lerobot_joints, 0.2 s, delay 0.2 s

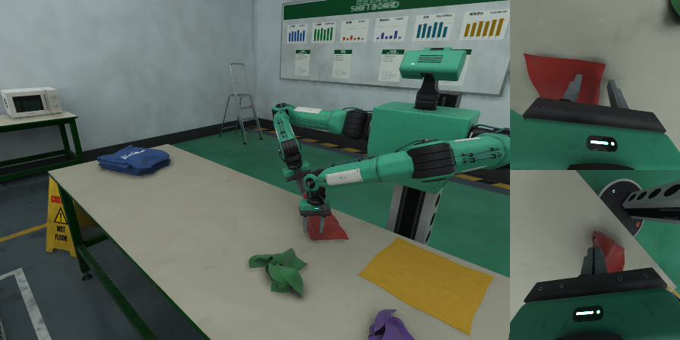R joints 108 90 -123 136 98 -82 -6, 302 -359 894, -25 20 -95, -73 60 32, 2. L joints 96 -14 -115 84 100 -64 -43, 448 -201 829, -1 0 -100, 68 -73 -1, 50. Torso joints 608. Base. Camera 1298 297 1459, -67 -64 -37, -69 72 0
{"right_j1.pos": 108.4, "right_j2.pos": 90.0, "right_j3.pos": -123.2, "right_j4.pos": 136.2, "right_j5.pos": 97.6, "right_j6.pos": -81.8, "right_j7.pos": -6.4, "right_grip.pos": 2, "left_j1.pos": 95.8, "left_j2.pos": -13.9, "left_j3.pos": -115.5, "left_j4.pos": 83.9, "left_j5.pos": 99.7, "left_j6.pos": -64.0, "left_j7.pos": -42.8, "left_grip.pos": 46, "t1.pos": 607.6, "forward.pos": 0.0, "left.pos": 0.0, "turn_left.pos": 0.0}

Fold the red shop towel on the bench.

{"right_j1.pos": 108.3, "right_j2.pos": 90.0, "right_j3.pos": -123.2, "right_j4.pos": 136.2, "right_j5.pos": 97.5, "right_j6.pos": -81.7, "right_j7.pos": -6.3, "right_grip.pos": 0, "left_j1.pos": 94.8, "left_j2.pos": -14.6, "left_j3.pos": -117.0, "left_j4.pos": 83.1, "left_j5.pos": 99.3, "left_j6.pos": -62.6, "left_j7.pos": -42.9, "left_grip.pos": 46, "t1.pos": 608.1, "forward.pos": -0.1, "left.pos": 0.1, "turn_left.pos": 0.0}
